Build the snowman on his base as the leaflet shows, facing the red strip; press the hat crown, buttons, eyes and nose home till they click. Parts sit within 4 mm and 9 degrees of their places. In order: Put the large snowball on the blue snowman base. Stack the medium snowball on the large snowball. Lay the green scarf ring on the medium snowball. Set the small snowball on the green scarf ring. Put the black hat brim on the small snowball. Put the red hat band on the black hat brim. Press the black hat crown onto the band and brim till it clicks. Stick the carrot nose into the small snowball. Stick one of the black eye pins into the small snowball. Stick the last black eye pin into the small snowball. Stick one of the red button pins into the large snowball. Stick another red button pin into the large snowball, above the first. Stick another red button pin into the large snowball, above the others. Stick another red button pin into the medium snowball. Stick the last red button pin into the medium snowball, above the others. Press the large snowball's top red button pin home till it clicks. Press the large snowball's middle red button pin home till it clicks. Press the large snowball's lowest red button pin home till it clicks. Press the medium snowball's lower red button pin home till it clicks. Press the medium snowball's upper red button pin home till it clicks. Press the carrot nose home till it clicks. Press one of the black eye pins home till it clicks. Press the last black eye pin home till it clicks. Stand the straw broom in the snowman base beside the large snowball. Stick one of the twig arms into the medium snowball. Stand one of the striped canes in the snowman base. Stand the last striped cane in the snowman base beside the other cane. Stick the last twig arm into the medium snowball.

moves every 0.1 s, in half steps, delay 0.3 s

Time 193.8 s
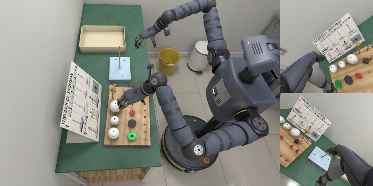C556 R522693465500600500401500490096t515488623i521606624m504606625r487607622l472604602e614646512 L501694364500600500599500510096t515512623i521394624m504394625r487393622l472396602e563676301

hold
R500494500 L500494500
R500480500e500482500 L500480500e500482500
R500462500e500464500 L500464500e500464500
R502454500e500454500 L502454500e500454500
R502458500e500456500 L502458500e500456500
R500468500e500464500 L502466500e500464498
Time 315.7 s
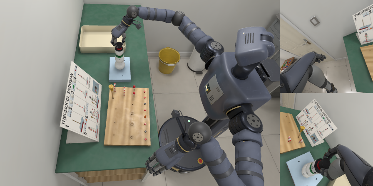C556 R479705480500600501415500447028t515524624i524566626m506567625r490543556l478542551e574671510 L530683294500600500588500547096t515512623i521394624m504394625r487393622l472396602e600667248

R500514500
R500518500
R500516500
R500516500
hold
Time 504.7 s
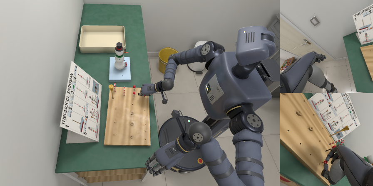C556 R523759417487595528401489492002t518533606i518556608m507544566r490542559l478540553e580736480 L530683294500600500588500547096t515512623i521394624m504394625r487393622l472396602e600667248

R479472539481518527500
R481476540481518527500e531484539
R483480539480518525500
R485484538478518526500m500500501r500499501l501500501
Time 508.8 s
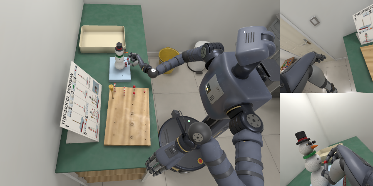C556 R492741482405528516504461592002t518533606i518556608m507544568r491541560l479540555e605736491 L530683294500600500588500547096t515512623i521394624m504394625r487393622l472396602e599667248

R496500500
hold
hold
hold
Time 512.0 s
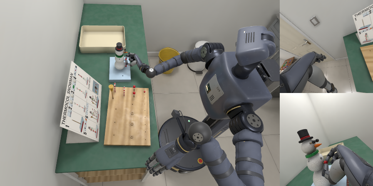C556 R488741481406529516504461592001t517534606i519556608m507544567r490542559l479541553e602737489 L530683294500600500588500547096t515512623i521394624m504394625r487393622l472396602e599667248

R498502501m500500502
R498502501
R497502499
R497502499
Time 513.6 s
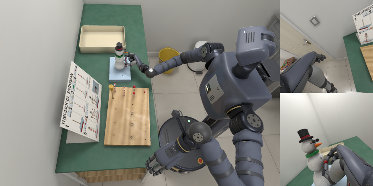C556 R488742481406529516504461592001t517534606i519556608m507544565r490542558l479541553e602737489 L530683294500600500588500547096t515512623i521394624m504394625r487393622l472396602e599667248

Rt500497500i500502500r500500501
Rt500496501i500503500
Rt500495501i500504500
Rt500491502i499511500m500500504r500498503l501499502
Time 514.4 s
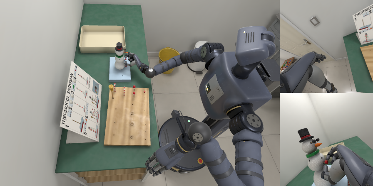C556 R487742481406529516504461592011t517527607i519563608m507544567r490542559l478541554e601737489 L530684294500600500588500547096t515512623i521394624m504394625r487393622l472396602e600667248

Rm500500502r500500502
Rl500499501
Rr500499501
Rr500499501
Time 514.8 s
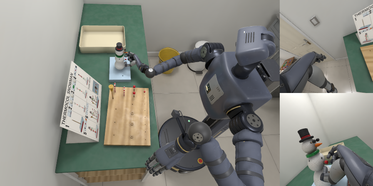C556 R487742481406529516504461592017t517524606i517569608m506543574r490541565l478540558e601737489 L530683294500600500588500547096t515512623i521394624m504394625r487393622l472396602e599667248

R504498500l501500501
R522498500
R540500499e528490517
R555502491503498497500e537488522
R558502479505496491500e539486521
R550504469510490483500
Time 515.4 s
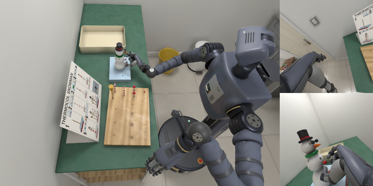C556 R490742481406530516504461592017t517524606i517569608m506543574r490540566l479539559e603737489 L530684294500600500588500547096t515512623i521394624m504394625r487393622l472396602e599667248

R536504462516484474500
R528504461519482471500
R524504463519482471500
R521502466519482471500
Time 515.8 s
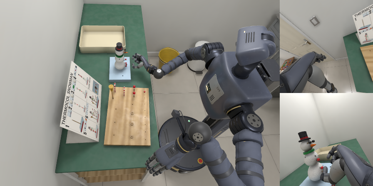C556 R502742476408537513495456590017t517524606i517569608m506543574r490540566l479539560e610734494 L530683294500600500588500547096t515512623i521394624m504394625r487393622l472396602e599667248

R520504464519482471500
R516504465519482471500e487476522
R515504468519482471500
R515504468518482469500
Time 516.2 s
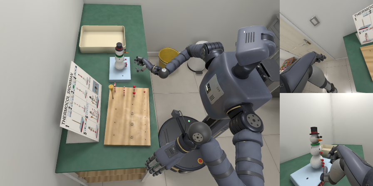C556 R507744468417555508473448581017t517524606i517569608m506543574r490540566l479539560e612729499 L530683294500600500588500547096t515512623i521394624m504394625r487393622l472396602e600667248

R515504466518482469500
R513504469519482471500
R512504470517482472500
R513504467516480470500
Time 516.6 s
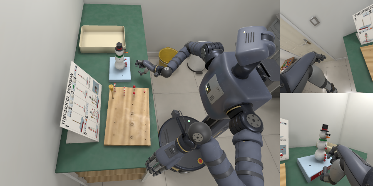C556 R511745461430571506451446569017t517524606i517569608m506543574r490540566l479539560e609725502 L530683294500600500588500547096t515512623i521394624m504394625r487393622l472396602e599668248

R511504468518480469500
R513506467519482471500e466498496
R512506465519482471500
R512506465519482471500
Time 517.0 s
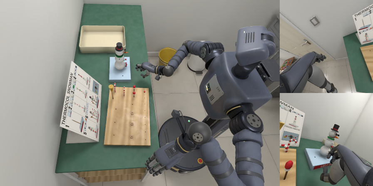C556 R514747454446584508431451554017t517524606i517569608m506543574r490540566l479539560e605723503 L530683294500600500588500547096t515512623i521394624m504394625r487393622l472396602e599667248

R511508463516482470500
R513510462516482470500
R512512461519482471500
R514514460519482471500
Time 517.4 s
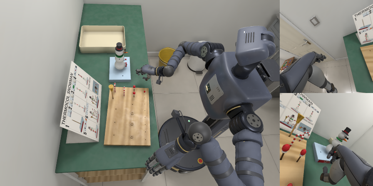C556 R518749447463592514416461537017t517524606i517569608m506543574r490540566l479539560e598724501 L530683294500600500588500547096t515512623i521394624m504394625r487393622l472396602e599668248

R513516458519482471500
R516520453517482472500
R517524450516484474500
R514530460510490483500
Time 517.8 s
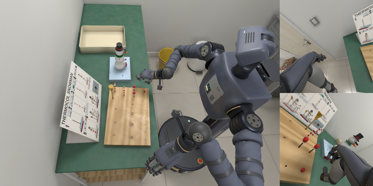C556 R521752439481596523405476521017t517524606i517569608m506543574r490540566l479539560e590729495 L530683294500600500588500547096t515512623i521394624m504394625r487393622l472396602e599668248

R510530472
R507520486e500506494
R503508497
hold
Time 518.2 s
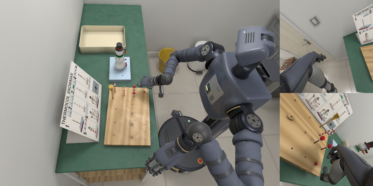C556 R525757430494595531401490510017t517524606i517569608m506543574r490540566l479539560e583734485 L530684294500600500588500547096t515512623i521394624m504394625r487393622l472396602e599668248

hold
hold
R499514498
R499526498
R502530499
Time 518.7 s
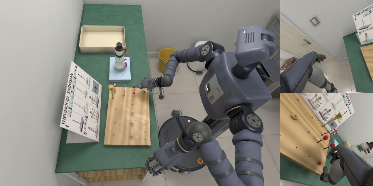C556 R525759429493595531401490510017t517524606i517569608m506543574r490540566l479539560e583734484 L530683294500600500588500547096t515512623i521394624m504394625r487393622l472396602e599668248

R502524499498502501500
R500520500
R500516500
hold
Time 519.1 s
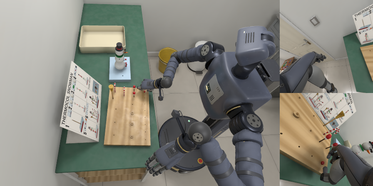C556 R525763429493595531401490510017t517524606i517569608m506543574r490540566l479539560e584735484 L530683294500600500588500547096t515512623i521394624m504394625r487393622l472396602e599668248

Rt501500501
Rt501503501i500495499
Rt502504501i501494500
hold
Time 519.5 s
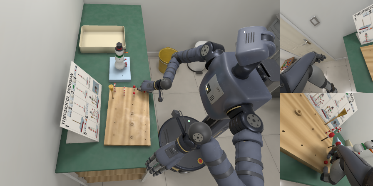C556 R525766428493595530401490511016t516525605i517569608m506543574r490540566l479539560e586736484 L530683294500600500588500547096t515512623i521394624m504394625r487393622l472396602e599668248

Rt501503501i500495500
Ri501495500
Rt501502501i501495500
Rt501503501i501495500
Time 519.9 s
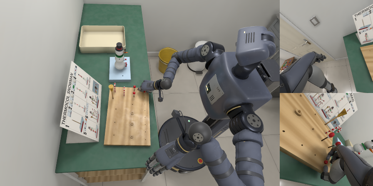C556 R525766428493595530401490511011t517528606i518563608m506543574r490540566l479539560e586736484 L530683294500600500588500547096t515512623i521394624m504394625r487393622l472396602e599668248

Rt501504500i500495500
Rt501504500i500500499
Rt501504500
Rt501500500i500498499
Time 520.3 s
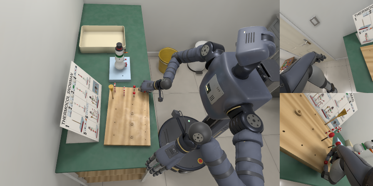C556 R525766428493595530401490511005t517531606i519558608m507543574r490540566l479539560e586736484 L530683294500600500588500547096t515512623i521394624m504394625r487393622l472396602e599668248

Rt501501499i501494498m500500498r500500499l500500499
Rt501502499m500500497r500500497l500500497
Rm500500497
Rm500500497r500500497l501500497
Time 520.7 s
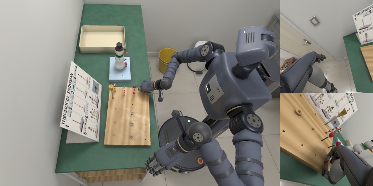C556 R525766428493595530401490511002t517533606i518557608m507543574r490540566l479539560e586736484 L530683294500600500588500547096t515512623i521394624m504394625r487393622l472396602e599668248

Rm500500497r500500497l501501498
Rm500500497l500501498
Rm500500497r500500497l500500498
Rm500500497l500500498
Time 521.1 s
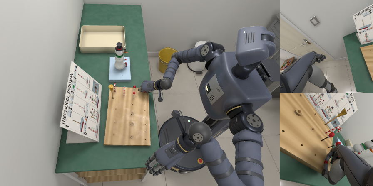C556 R525766428493595530401490511001t517534606i519556608m507544570r490540562l479539556e586736484 L530683294500600500588500547096t515512623i521394624m504394625r487393622l472396602e599668248

hold
R500492500m500501498r500501499l500501499
R500482500
R500476500t500501499i500496498l500501499
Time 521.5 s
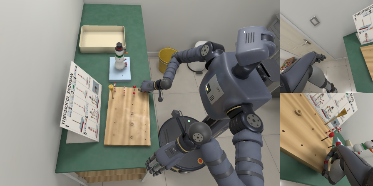C556 R525766428493595530401490511001t517534606i519556608m507544566r490540559l479540553e586736484 L530683294500600500588500547096t515512623i521394624m504394625r487393622l472396602e599668248

R498474501t500500499i500497499m500500501r499501500l501500500
R484474509499500503500l500500501
R469474514496504506500m500499502r500500501l500499502
R466476522491510514500
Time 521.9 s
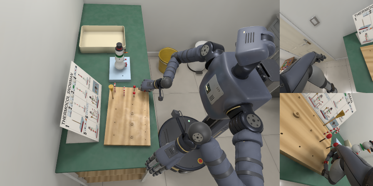C556 R525763428493595530401490511002t518534606i518556608m507545565r490541558l478541553e585735484 L530683294500600500588500547096t515512623i521394624m504394625r487393622l472396602e599668248

R468476528485514523500
R472478533483516528500e523484532
R475480534484518530500e525484531
R478484532484518530500e529490525
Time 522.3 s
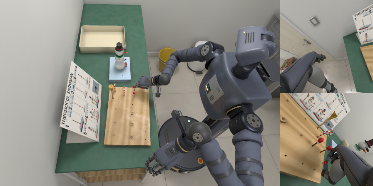C556 R519757432488596526403483516002t518533606i518556608m507544567r490541559l478540554e584734486 L530684294500600500588500547096t515512623i521394624m504394625r487393622l472396602e599668248

R480484530482518531500e530496520
R481486529482518531500
R484488530484518530500
R484488530484518530500
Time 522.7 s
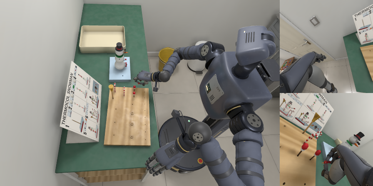C556 R513753438470594517412466532002t518533606i518556608m507543567r490541559l478540554e589731491 L530683294500600500588500547096t515512623i521394624m504394625r487393622l472396602e600667248

R486488529484516530500
R486490529484516530500
R486492529484518530500
R488492529482518531500e519506499
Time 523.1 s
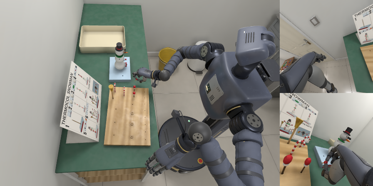C556 R509750444451587510426453548002t518533606i518556608m507543567r490541559l478540554e595731494 L530683294500600500588500547096t515512623i521394624m504394625r487393622l472396602e599668248

R487492527482518531500e516506498
R486492529484518530500
R486490529484518530500
R488492529483518528500
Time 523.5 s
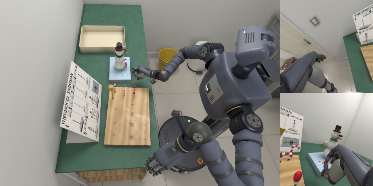C556 R505748450434575507444445562002t518533606i518556608m507543567r490541559l478540554e600732495 L530684294500600500588500547096t515512623i521394624m504394625r487393622l472396602e599668248

R488492529481518529500
R487492531482518531500
R485492534484518530500
R485492534484518530500e498512484
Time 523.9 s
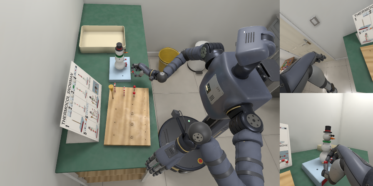C556 R502745457421560508465444576002t518533606i518556608m507543567r490541559l478540554e603734493 L530683294500600500588500547096t515512623i521394624m504394625r487393622l472396602e599668248

R484490535484518530500
R483490537483518528500
R484490541483518528500
R481484550484516526500
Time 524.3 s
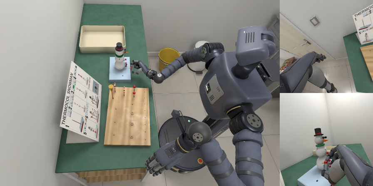C556 R498743464410543513488449585002t518533606i518556608m507543567r490541559l478540554e605737489 L530683294500600500588500547096t515512623i521394624m504394625r487393622l472396602e599667248

R479482556487512522500
R486482551e494488517
R495486541e499482524
R499490524
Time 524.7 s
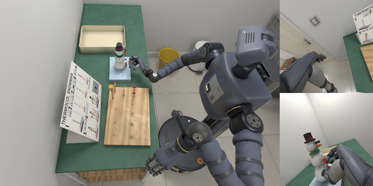C556 R494739474406526520508459591002t518533606i518556608m507543567r490541559l478540554e603740486 L530684294500600500588500547096t515512623i521394624m504394625r487393622l472396602e600667248

R501496508
R500498500500502500500
hold
R500500500
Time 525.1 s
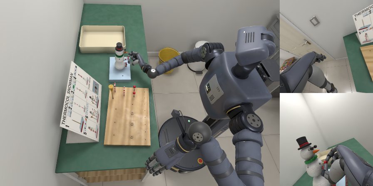C556 R493737481405524521510461592002t518533606i518556608m507543567r490541559l478540554e603737489 L530683294500600500588500547096t515512623i521394624m504394625r487393622l472396602e599667248

hold
hold
hold
R498500501499496498500
R496502501499492498500
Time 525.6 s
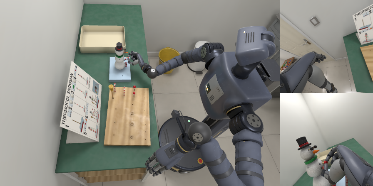C556 R493737481405523522511461592002t518533606i518556608m507543567r490541559l478540554e603737489 L530683294500600500588500547096t515512623i521394624m504394625r487393622l472396602e599668248

R496500501501492497500
R496500501500492496500
R494500500
R492500501
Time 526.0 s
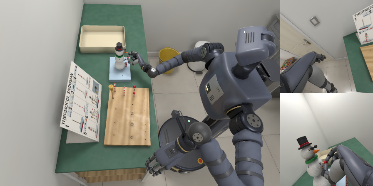C556 R492737481405524518508461592002t518533606i518556608m507543567r490541559l478540554e604737490 L530684294500600500588500547096t515512623i521394624m504394625r487393622l472396602e599668248

R491500499
R491500499
R494500500
hold
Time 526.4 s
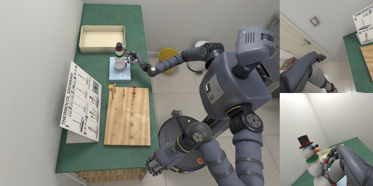C556 R491737481405526516504461592002t518533606i518556608m507543567r490541559l478540554e603735492 L530683294500600500588500547096t515512623i521394624m504394625r487393622l472396602e599668248

hold
hold
hold
R497500499
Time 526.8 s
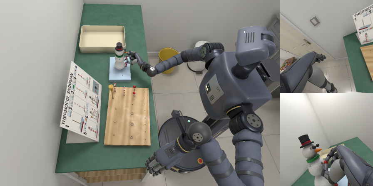C556 R490737481405526516504461592002t518533606i518556608m507543567r490541559l478540554e603736491 L530683294500600500588500547096t515512623i521394624m504394625r487393622l472396602e599668248

hold
R497498499
hold
R498498501
R498498501
R499498503
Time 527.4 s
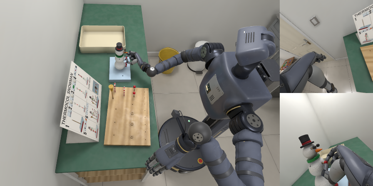C556 R489737481405526516504461592002t518533606i518556608m507543567r490541559l478540554e602736491 L530683294500600500588500547096t515512623i521394624m504394625r487393622l472396602e599668248

R499500503
R498502501
R497504499
hold
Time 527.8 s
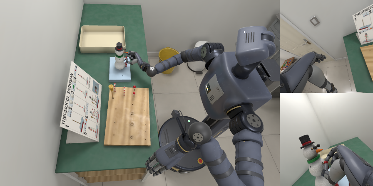C556 R489736481405526516504461592002t518533606i518556608m507543567r490541559l478540554e602736491 L530683294500600500588500547096t515512623i521394624m504394625r487393622l472396602e599668248

R497502499
R497500499
hold
R498498501
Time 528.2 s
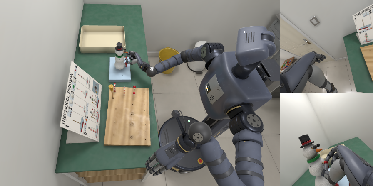C556 R489737481405526516504461592002t518533606i518556608m507543567r490541559l478540554e602736491 L530683294500600500588500547096t515512623i521394624m504394625r487393622l472396602e599668248

Rt499500500i501496498m500500501r500500501
Rt499501500
hold
Rt500501500
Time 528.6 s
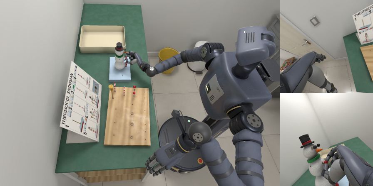C556 R489737481405526516504461592002t518533606i518556608m507543567r490541559l478540554e602736491 L530683294500600500588500547096t515512623i521394624m504394625r487393622l472396602e599668248

hold
hold
R497502499
hold
